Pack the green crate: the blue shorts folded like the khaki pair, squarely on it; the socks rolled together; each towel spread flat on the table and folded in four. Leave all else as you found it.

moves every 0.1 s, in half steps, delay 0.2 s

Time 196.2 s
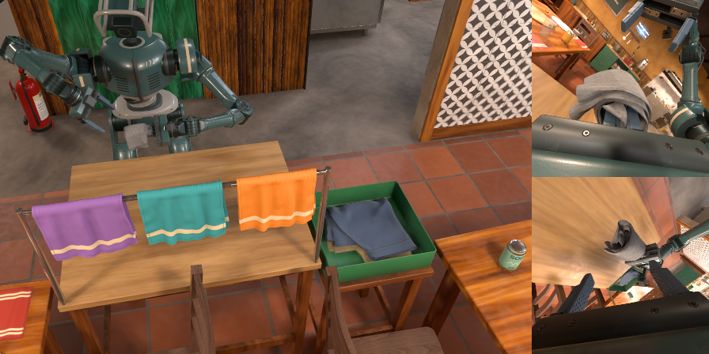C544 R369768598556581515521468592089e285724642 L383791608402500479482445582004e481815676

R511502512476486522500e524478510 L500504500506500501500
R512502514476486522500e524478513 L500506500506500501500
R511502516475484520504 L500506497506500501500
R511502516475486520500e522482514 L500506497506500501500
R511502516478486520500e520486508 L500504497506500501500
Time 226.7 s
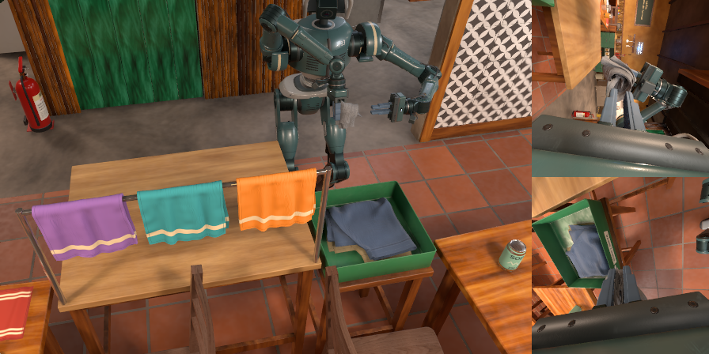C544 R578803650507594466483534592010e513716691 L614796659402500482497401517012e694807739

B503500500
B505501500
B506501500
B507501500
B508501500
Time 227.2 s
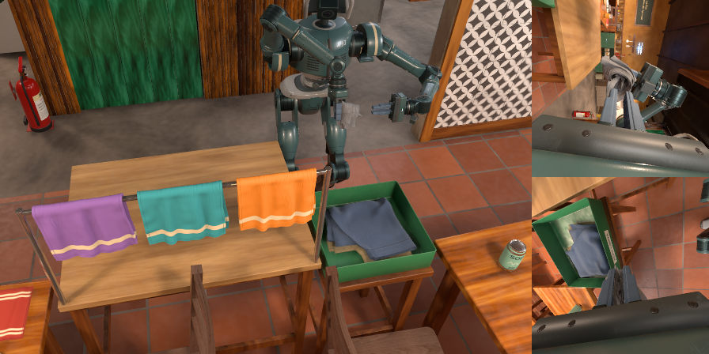C544 R579803648507594466483534592010e513716690 L615796658402500482497401517012e695807737

B509501500
B510501500
B511501500
B511501500
B510501500
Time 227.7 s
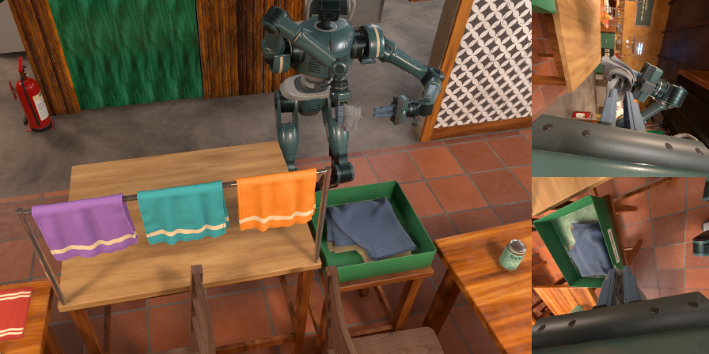C544 R580803644507594466483534592010e514716685 L616796654402500482497401517012e696807733

B510501500
B509501500
B509501500
B508500500
B506500500
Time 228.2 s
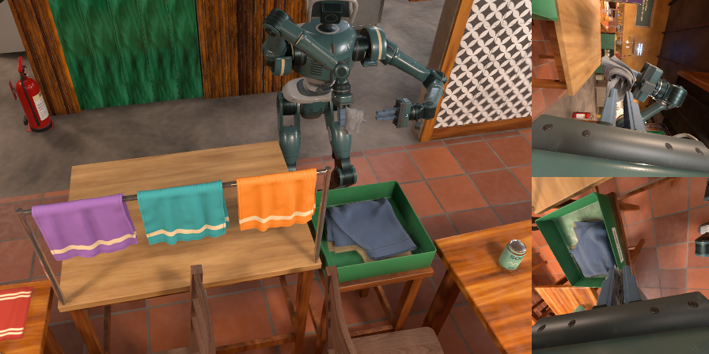C544 R582803639507594466483534592010e516716680 L618796648402500482497401517012e698807728

B504500500
B503501500
hold
hold
B502500500
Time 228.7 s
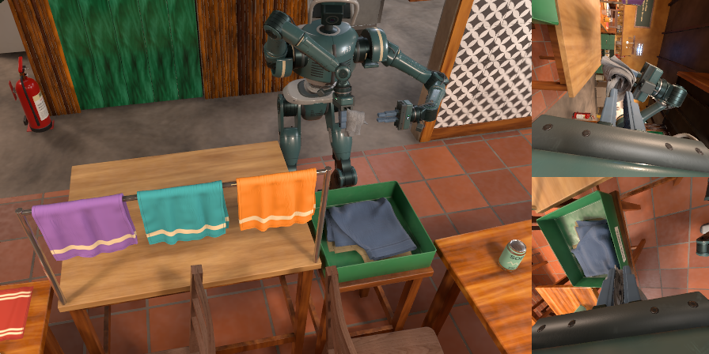C544 R583803637507594466483534592010e517716678 L618796646402500482497401517012e698807726

B504500500
B505500500
B506500500
B508501500
B509501499
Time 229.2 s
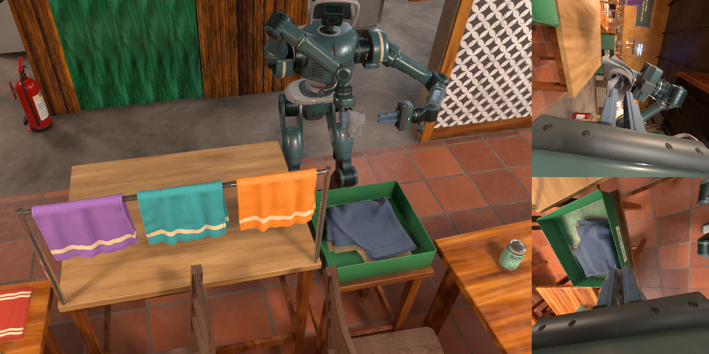C544 R583803635507594466483534592010e517716676 L619796644402500482497401517012e699807724

B510501499
B510501500
B511501501
B511501500
B511501500
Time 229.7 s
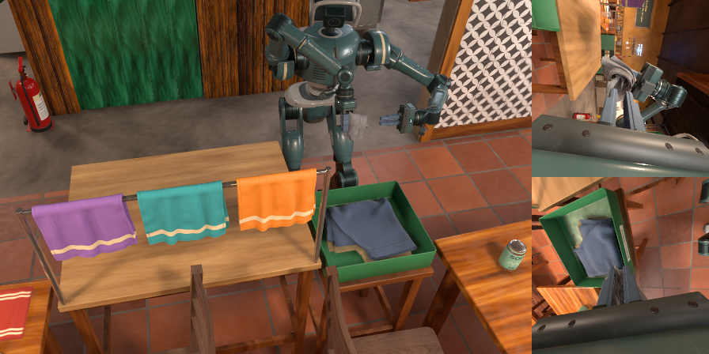C544 R584803630507594466483534592010e518716671 L620796640402500482497401517012e700807719

B510501500
B509501500
B508501500
B507500500
B506500500
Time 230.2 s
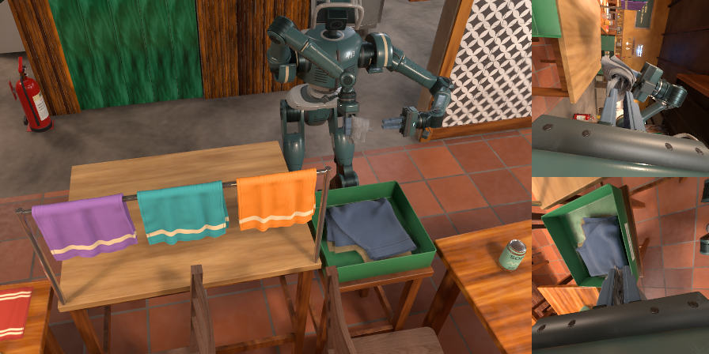C544 R586803625507594466483534592010e520716667 L622796635402500482497401517012e702807714

B504500500
B503501500
hold
hold
B502500500
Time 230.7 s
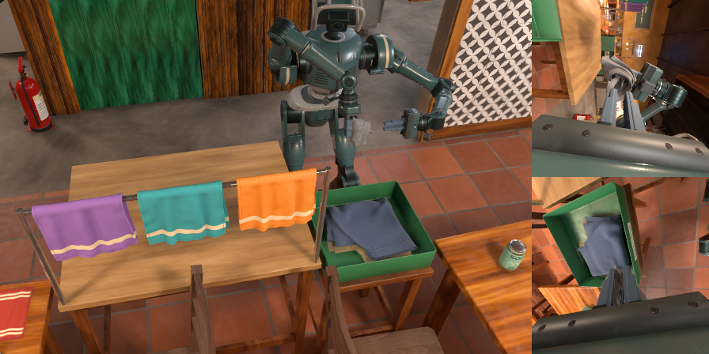C544 R587803623507594466483534592010e521716664 L622796632402500482497401517012e702807712

B504500500
B506500500
B507501500
B508501500
B509501500
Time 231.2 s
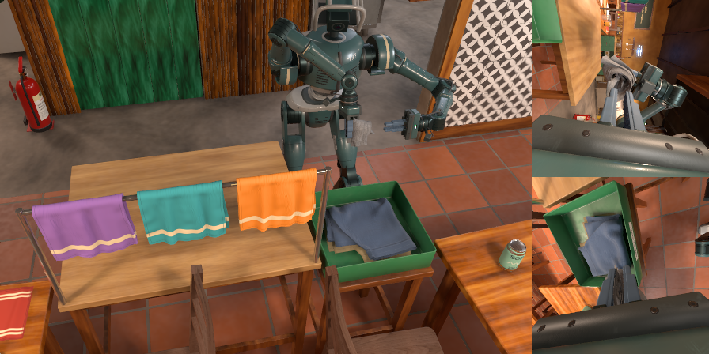C544 R587803621507594466483534592010e521716662 L623796630402500482497401517012e703807710

B510501500
B510501500
B510501500
B510501500
B510501500
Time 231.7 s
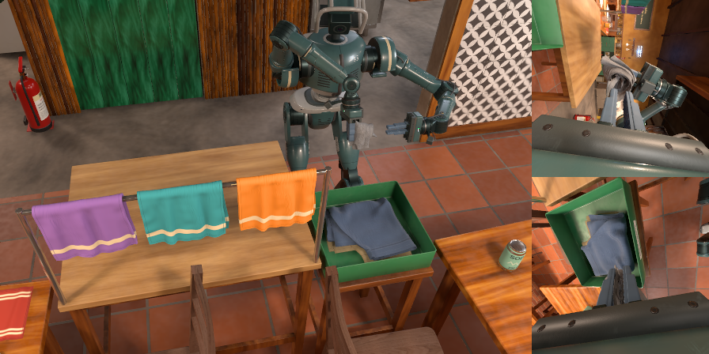C544 R589803616507594466483534592010e523716658 L624796626402500482497401517012e704807705

B510501500
B509500500
B508500500
B507500500
B506501500
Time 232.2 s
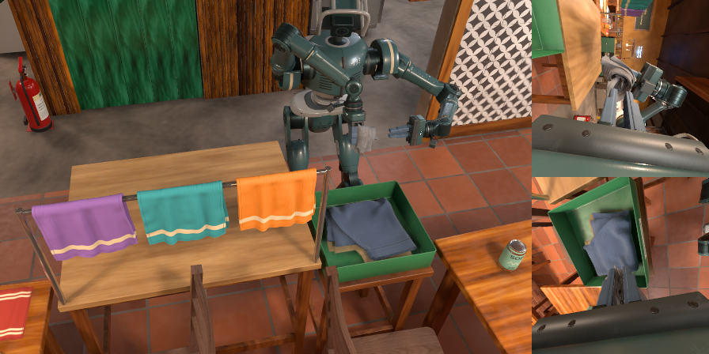C544 R590803612507594466483534592010e524716653 L626796621402500482497401517012e706807700

hold
B502500500
hold
B502500500
B503501500
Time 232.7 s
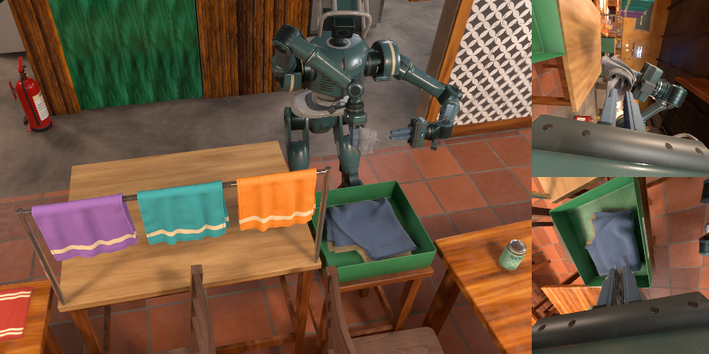C544 R590803610507594466483534592010e524716651 L626796619402500482497401517012e706807699

B505501500
B507501500
B509501500
B510501500
B510501500
